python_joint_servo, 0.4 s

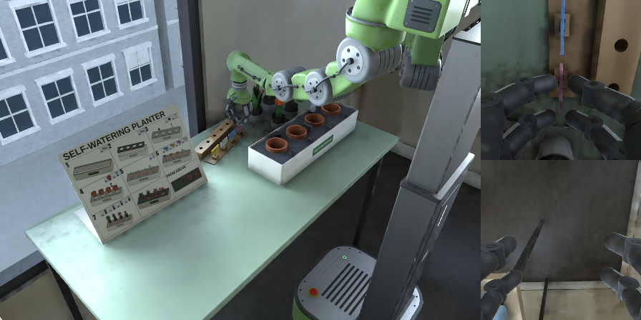R joints 66 -19 82 51 116 152 51, 249 -569 1000, -1 -1 -100, 100 0 -1, 77, tips 18 -46 147, 18 47 147, -18 47 147, -18 -47 147. L joints -14 42 14 33 146 108 -7, 641 51 876, 0 0 -100, 97 23 0, 8, tips 18 13 146, 18 -12 145, -18 -11 145, -18 12 145. Torso joints 773. Base. Camera -309 1069 1744, 54 -58 -61, -73 -68 0
right.servo_j([1.144, -0.327, 1.438, 0.891, 2.024, 2.655, 0.886])
right.gripper.move(0.077)
right.move_thumb(0.018, -0.046, 0.147)
right.move_index(0.018, 0.047, 0.147)
right.move_middle(-0.018, 0.047, 0.147)
right.move_ring(-0.018, -0.047, 0.147)
left.servo_j([-0.252, 0.734, 0.239, 0.582, 2.544, 1.885, -0.115])
left.gripper.move(0.008)
left.move_thumb(0.018, 0.013, 0.146)
left.move_index(0.018, -0.012, 0.145)
left.move_middle(-0.018, -0.011, 0.145)
left.move_ring(-0.018, 0.012, 0.145)
torso.move(0.773)
base.move(0.000, 0.000, 0.000)

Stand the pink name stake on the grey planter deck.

right.move_thumb(0.018, -0.047, 0.147)
right.move_ring(-0.018, -0.046, 0.147)
left.servo_j([-0.250, 0.785, 0.154, 0.540, 2.594, 1.779, -0.068])
left.gripper.move(0.011)
left.move_thumb(0.018, 0.014, 0.147)
left.move_index(0.018, -0.014, 0.146)
left.move_middle(-0.018, -0.014, 0.146)
left.move_ring(-0.018, 0.014, 0.146)
